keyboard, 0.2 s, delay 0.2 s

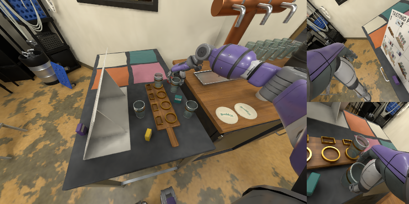R 135 401 500, 0 100 0, -87 0 49, 49, tips 15 13 124, 24 78 125, 7 77 125, -10 41 58. L -408 143 168, 0 100 0, 34 0 -94, 96, tips 15 12 123, 21 -106 124, 4 -106 125, -13 -107 122. Base. Head -20 50. Camera 1326, 0 77 64, 100 0 0

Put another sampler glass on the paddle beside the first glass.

R> a1 r18 s1 x15 ring 0 1 0
